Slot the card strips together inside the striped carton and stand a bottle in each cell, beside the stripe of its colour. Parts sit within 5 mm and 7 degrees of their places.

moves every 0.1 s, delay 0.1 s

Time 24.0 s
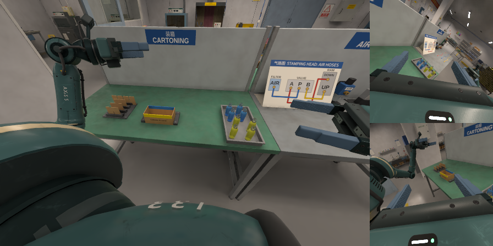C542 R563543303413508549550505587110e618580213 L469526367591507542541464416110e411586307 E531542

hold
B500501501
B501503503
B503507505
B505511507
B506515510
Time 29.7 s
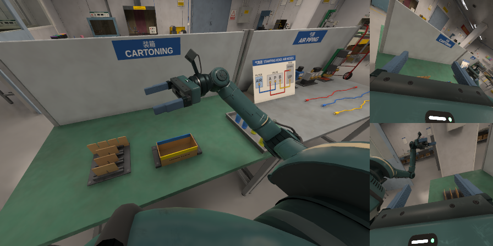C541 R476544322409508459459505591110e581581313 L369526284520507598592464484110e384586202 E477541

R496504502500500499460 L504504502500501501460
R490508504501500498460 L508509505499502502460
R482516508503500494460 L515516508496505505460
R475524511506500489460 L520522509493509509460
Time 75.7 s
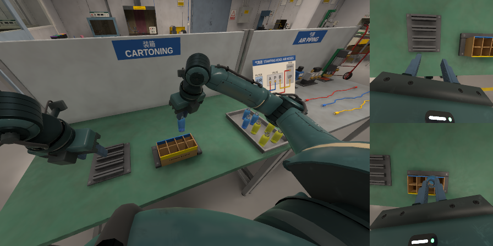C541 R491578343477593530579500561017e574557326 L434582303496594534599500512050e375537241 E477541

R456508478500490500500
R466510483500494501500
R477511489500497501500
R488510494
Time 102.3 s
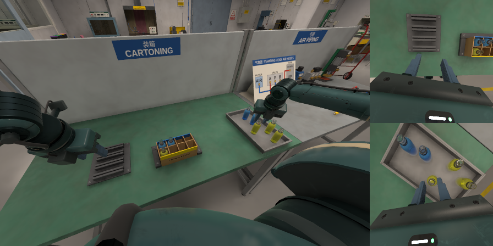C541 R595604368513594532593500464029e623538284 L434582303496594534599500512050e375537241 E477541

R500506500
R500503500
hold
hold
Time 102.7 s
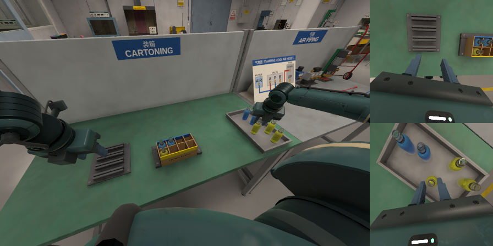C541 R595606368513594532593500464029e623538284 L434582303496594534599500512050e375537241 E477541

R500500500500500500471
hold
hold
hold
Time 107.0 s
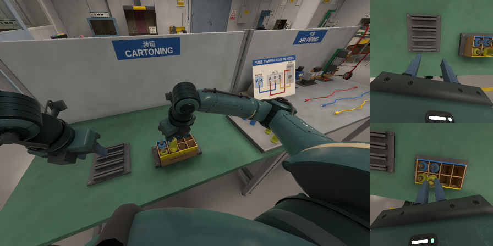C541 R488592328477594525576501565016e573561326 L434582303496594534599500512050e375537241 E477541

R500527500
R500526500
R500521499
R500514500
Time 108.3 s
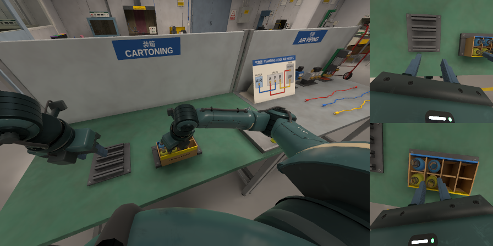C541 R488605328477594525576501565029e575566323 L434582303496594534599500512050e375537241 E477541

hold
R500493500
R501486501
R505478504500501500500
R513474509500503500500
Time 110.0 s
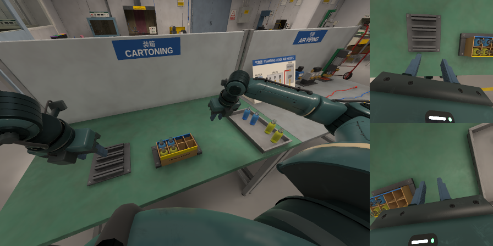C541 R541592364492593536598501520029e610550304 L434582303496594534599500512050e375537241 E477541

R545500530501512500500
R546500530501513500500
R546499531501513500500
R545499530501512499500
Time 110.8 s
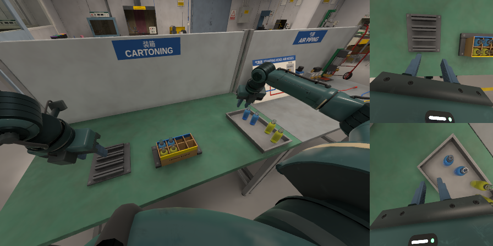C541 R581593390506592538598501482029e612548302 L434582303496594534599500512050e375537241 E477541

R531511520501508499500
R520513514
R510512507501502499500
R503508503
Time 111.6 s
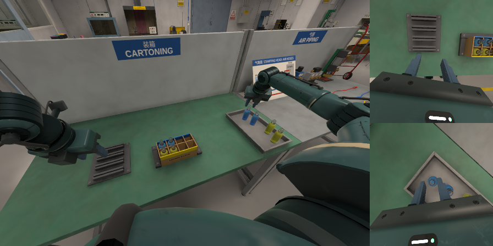C541 R594599398511592538596500472029e609551305 L434582303496594534599500512050e375537241 E477541

hold
R500505500
R500511499501500500500
R500514499
R500513500
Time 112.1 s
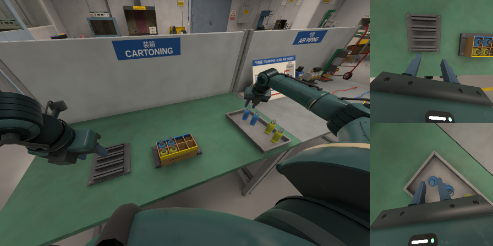C541 R594603398511592538596500472029e610551304 L434582303496594534599500512050e375537241 E477541

R500509500
R500506500
hold
hold
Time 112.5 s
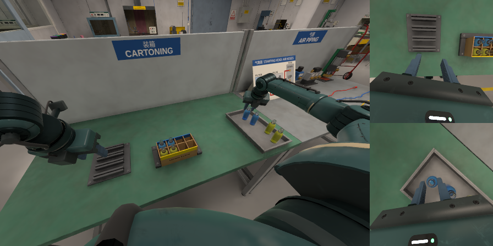C541 R594606398511592538596500472029e609552304 L434582303496594534599500512050e375537241 E477541

R500500500500500499471
hold
R499500500500500500500
hold
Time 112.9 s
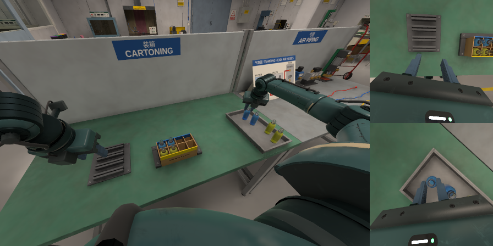C541 R594606398512592538596500472018e609552304 L434582303496594534599500512050e375537241 E477541

hold
hold
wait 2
R500493500
R500485499
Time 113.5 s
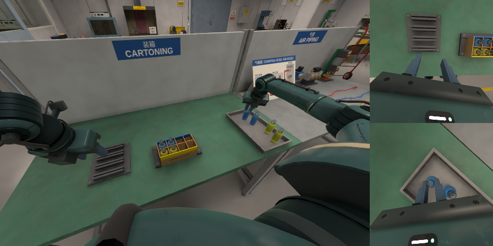C541 R594605398512592538596500472017e609552304 L434582303496594534599500512050e375537241 E477541

R498473498500498500500
R493465496500495500500
R480466489500492500500
R468474482500490500500
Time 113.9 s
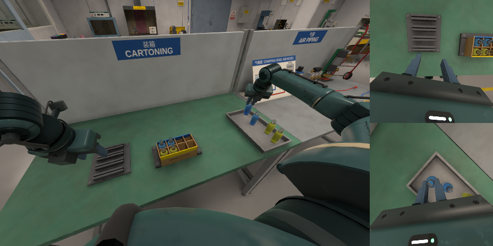C541 R590592396509592539598500479017e611549303 L434582303496594534599500512050e375537241 E477541

R460483477500489500500
R454491474499489500500
R451495473499488500500
R451497472499488501500
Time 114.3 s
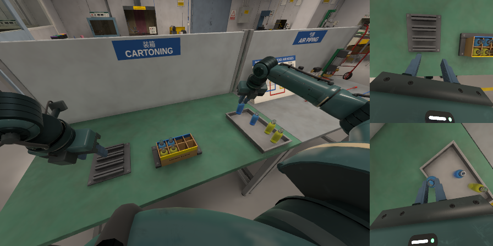C541 R570587385502592540600499495017e612548302 L434582303496594534599500512050e375537241 E477541

R452497472500488501500
R452497472500488500500e495501506
R451497473499488500500e492500510
R451497473499488500500
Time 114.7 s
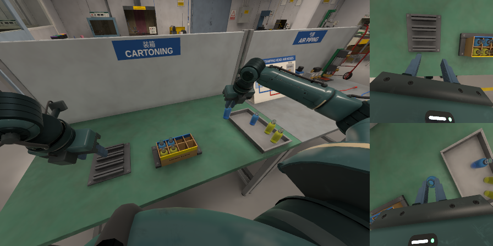C541 R549585373495592540599500514017e610548304 L434582303496594534599500512050e375537241 E477541

R452497473500488500500
R452496472500488500500
R451496472500488501500
R452496473500488501500
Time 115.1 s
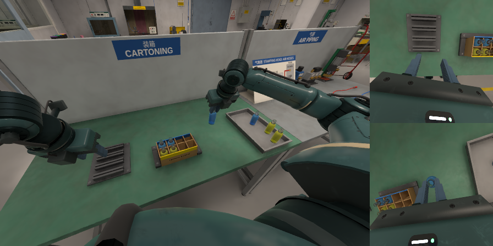C541 R528583360488592538595500531017e603551311 L434582303496594534599500512050e375537241 E477541

R452497473499488500500
R452497472499488500500
R452499472500488500500
R454501473500489500500
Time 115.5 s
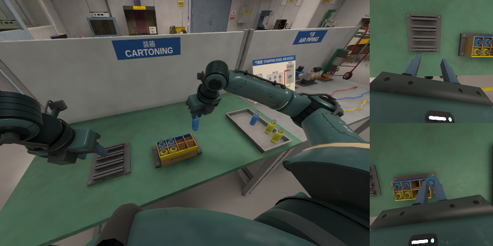C541 R507582348481592535588500548017e589554320 L434582303496594534599500512050e375537241 E477541

R463505479500492500500
R474508485500496500500
R486508492
R495507497500499501500
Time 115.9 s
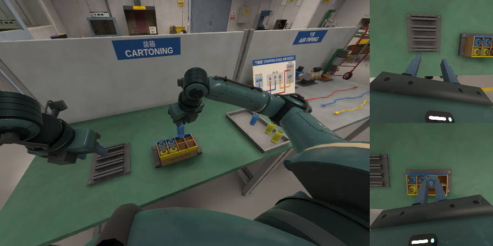C541 R495585341479592534584499554017e579556325 L434582303496594534599500512050e375537241 E477541

R499505499
R500502500
hold
hold
R500504501
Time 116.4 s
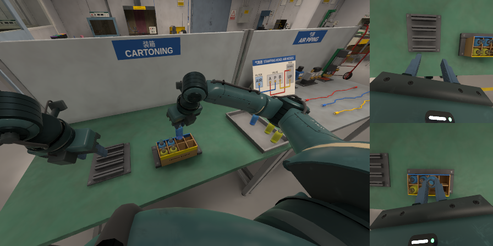C541 R494586341478592533583500555017e579557324 L434582303496594534599500512050e375537241 E477541

R500508501499500500500
R501511501
R501513500
R500517500500500501500
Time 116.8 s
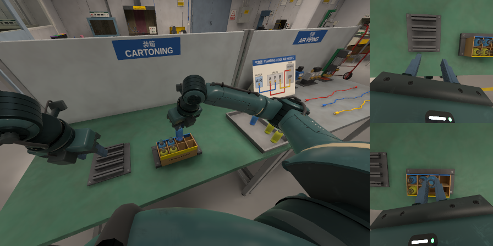C541 R494590341478592533583501555017e580559324 L434582303496594534599500512050e375537241 E477541

R500521500
R500524500
R500524500
R500520500
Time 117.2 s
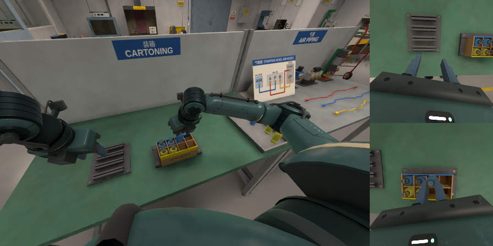C541 R494599341477592533583501555017e582563322 L434582303496594534599500512050e375537241 E477541

R500516500
R500511500
R500506500
hold
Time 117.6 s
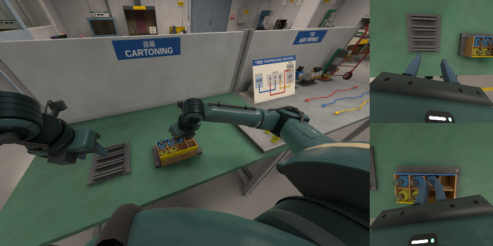C541 R494605341477592533583501555017e582565321 L434582303496594534599500512050e375537241 E477541

hold
R500501500500500500512
hold
hold
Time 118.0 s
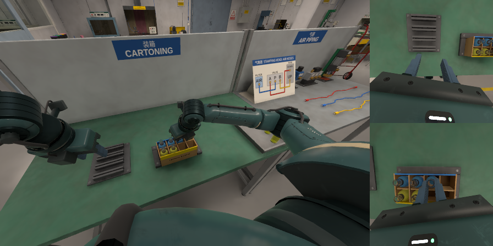C541 R494606341477592533583501555025e582565321 L434582303496594534599500512050e375537241 E477541

R500500500
hold
hold
R500493500
R501486500
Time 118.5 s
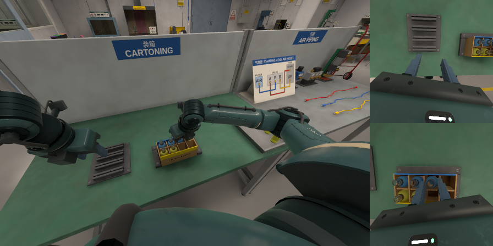C541 R494605341477592533584501555029e582565321 L434582303496594534599500512050e375537241 E477541

R506477503500502500500
R514473507500504499500
R528476512500508499500
R541483517499511500500
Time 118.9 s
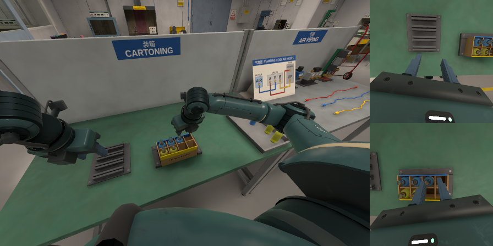C541 R501594344480592534587500549029e586560321 L434582303496594534599500512050e375537241 E477541

R548490520499512500500
R550496522500513500500
R550499522500513500500
R552500522500513499500
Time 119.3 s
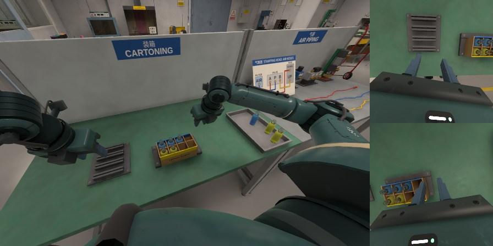C541 R523592354486592537595501532029e602554312 L434582303496594534599500512050e375537241 E477541

R552500521500513499500
R550500521500513499500
R550500522500513500500
R550499522500513500500
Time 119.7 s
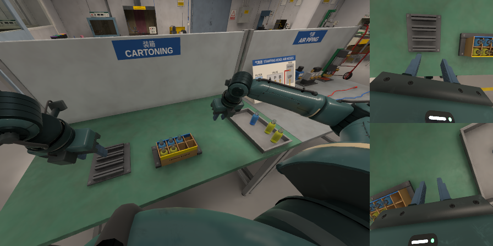C541 R545592363494592538599501513029e612549302 L434582303496594534599500512050e375537241 E477541

R551500521500513499500
R551500521500513499500
R551499521500514500500
R551499521500513500500
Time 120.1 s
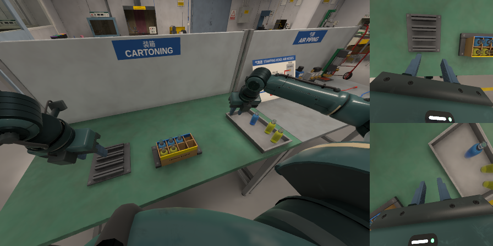C541 R568592372503592538600500492029e617545295 L434582303496594534599500512050e375537241 E477541

R551500521500513500500
R550501521500513499500
R550503521500513499500
R546506519500512500500
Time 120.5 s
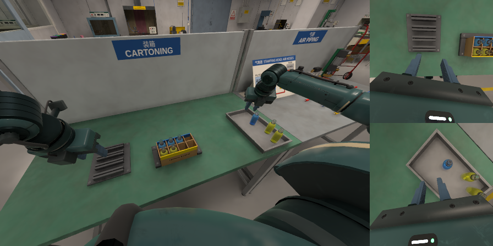C541 R590592382510593536596500473029e618544294 L434582303496594534599500512050e375537241 E477541

R536510515500509500500
R524513510500505499500
R512512505
R504508502
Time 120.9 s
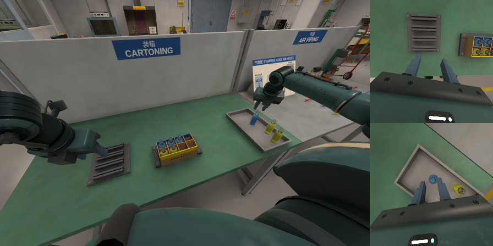C541 R602597386514593535593499464029e617545295 L434582303496594534599500512050e375537241 E477541

R500505500
hold
hold
R500500500
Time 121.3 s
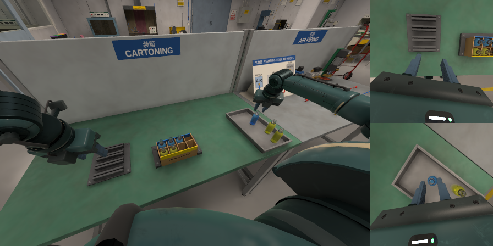C541 R602599386514593535594499465029e617546295 L434582303496594534599500512050e375537241 E477541

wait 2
R499506500500500501500
R499511500
R500514500
R500514501
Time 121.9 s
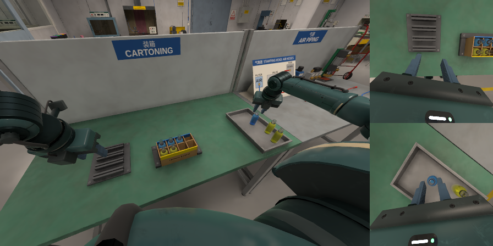C541 R602603386513593535593500465029e617546295 L434582303496594534599500512050e375537241 E477541

R500511501
R500506500
hold
hold
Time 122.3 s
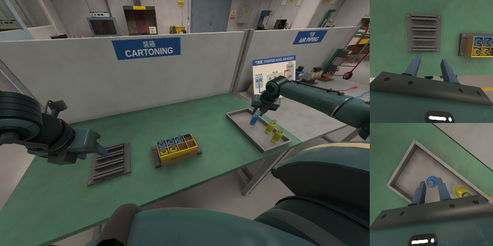C541 R601606386513593535594500465029e617547295 L434582303496594534599500512050e375537241 E477541

R500500500500500500471
hold
hold
hold
hold
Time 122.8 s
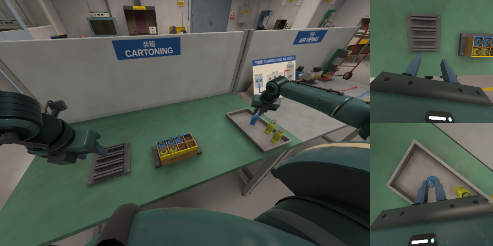C541 R601606386513593535594500465017e617547295 L434582303496594534599500512050e375537241 E477541

hold
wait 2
R500494500
R500487500
R498475499500498500500
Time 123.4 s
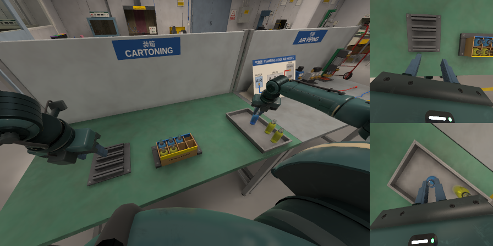C541 R601603386513593535594500465016e617546295 L434582303496594534599500512050e375537241 E477541

R493467497500496500500
R483467493500493500500
R472472488500491500500
R461481484500489500500
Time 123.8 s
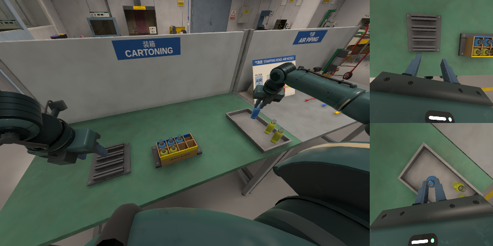C541 R594590383510593536597500474016e618544294 L434582303496594534599500512050e375537241 E477541

R454489481500488500500
R452494480500488500500
R451496479500488501500e499499504
R451497479499488501500e496500507
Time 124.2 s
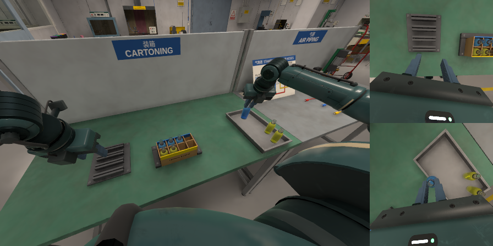C541 R574586375503592538600500492016e618544294 L434582303496594534599500512050e375537241 E477541

R451497480499488500500
R451497480500488500500
R451496480500488501500
R452496479500488501500
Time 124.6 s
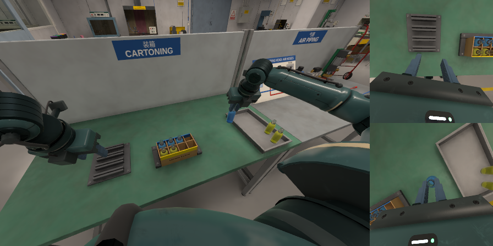C541 R552585366496592538599500510016e614546300 L434582303496594534599500512050e375537241 E477541

R452496479500489500500
R452496480500489500500
R451497480499488500500e476507524
R451497479499488500500
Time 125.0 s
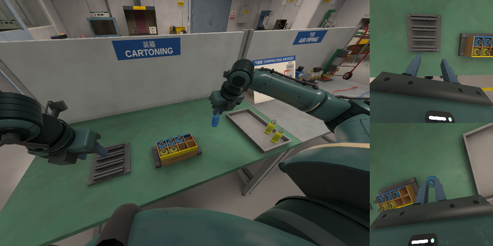C541 R531583357489593536596500527016e605550309 L434582303496594534599500512050e375537241 E477541

R452497479500488500500
R453499480500488501500
R456502481500490501500
R466506485500493500500
